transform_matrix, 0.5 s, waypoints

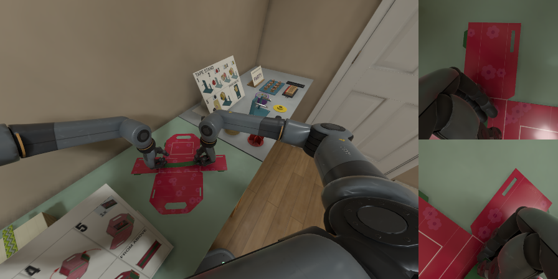R 512 -75 26, 12 70 -71, -20 -68 -71, 0, tips 17 39 123, 24 52 125, 6 53 124, -14 43 56. L 560 68 40, 35 -61 -71, 35 -62 70, 15, tips 17 -32 123, 25 -61 124, 6 -66 126, -13 -40 67. Base. Head -16 46. Camera 127 -23 564, 67 -19 -72, -28 -96 0
right matrix: 0.972 -0.201 0.120 0.512 -0.227 -0.679 0.698 -0.075 -0.059 -0.706 -0.706 0.026; gripper: 0.000; thumb: 0.017 0.039 0.123; index: 0.024 0.052 0.125; middle: 0.006 0.053 0.124; ring: -0.014 0.043 0.056
left matrix: 0.869 0.353 0.347 0.560 0.495 -0.618 -0.610 0.068 -0.001 0.702 -0.712 0.040; gripper: 0.015; thumb: 0.017 -0.032 0.123; index: 0.025 -0.061 0.124; middle: 0.006 -0.066 0.126; ring: -0.013 -0.040 0.067
base: 0.000 0.000 0.000
head: -0.282 0.803

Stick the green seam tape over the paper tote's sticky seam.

right matrix: 0.972 -0.202 0.119 0.512 -0.227 -0.679 0.699 -0.074 -0.060 -0.706 -0.705 0.025; thumb: 0.018 0.046 0.121; index: 0.024 0.049 0.123; middle: 0.006 0.051 0.124; ring: -0.013 0.042 0.056
left matrix: 0.864 0.358 0.353 0.560 0.503 -0.614 -0.608 0.056 -0.001 0.704 -0.711 0.027; gripper: 0.014; index: 0.025 -0.062 0.125; middle: 0.006 -0.063 0.125
